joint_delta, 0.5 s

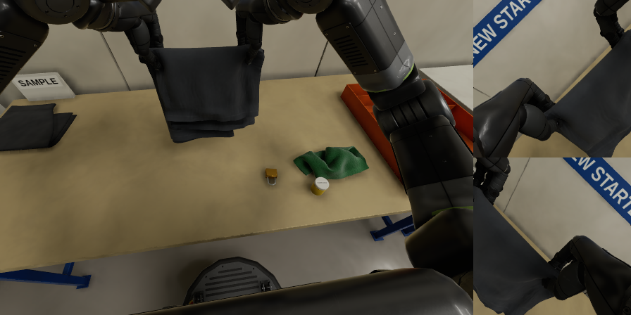R joints 81 29 -46 110 50 -96 43, 517 -89 377, 25 7 -97, 93 27 26, 4, tips 15 28 124, 21 47 124, 5 47 126, -13 48 122, -28 86 110. L joints 89 36 -57 110 57 -88 48, 518 98 378, 25 -8 -97, -93 28 -26, 4, tips 16 -29 124, 21 -49 125, 2 -48 126, -13 -48 122, -27 -49 109. Torso joints 305. Base. Head -8 52. Camera 83 -8 586, 58 -9 -81, -14 -99 1

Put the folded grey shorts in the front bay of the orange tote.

R500500501500501500500496t504534486i497482491m500490494r500500500l500500500 L500501501500500500500496t503462483i497521490m503510494r500500500l500499500 B493411500
